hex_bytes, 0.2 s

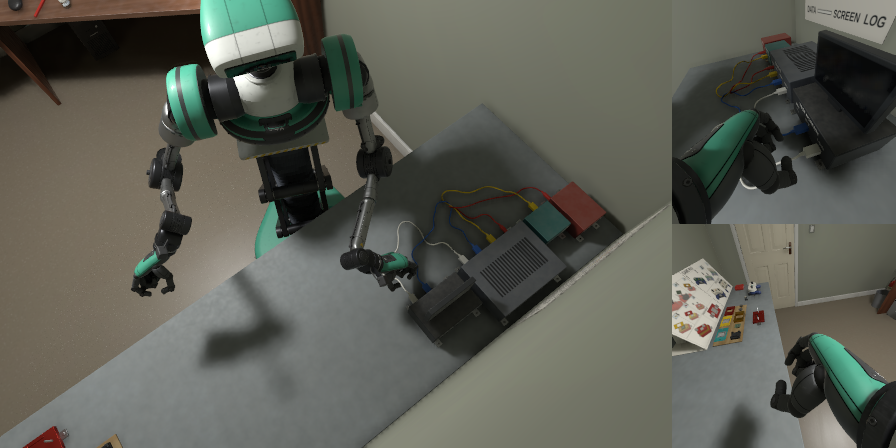R -549 1223 309, 11 76 -64, -99 1 -16, 14, tips 18 27 106, 17 68 108, 6 43 74, -10 40 66, -21 39 60. L 127 1399 380, 28 88 -39, -81 -1 -59, 14, tips 17 -27 106, 17 -68 108, 6 -43 74, -10 -40 65, -21 -39 59. Base. Camera 1465, -5 92 38, 100 6 0

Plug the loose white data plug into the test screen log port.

800800800800800800DAB8008008008008008008008008008008008008008008007F78047F8800800800D9D800800800800800800800800800800800800800800800800800800
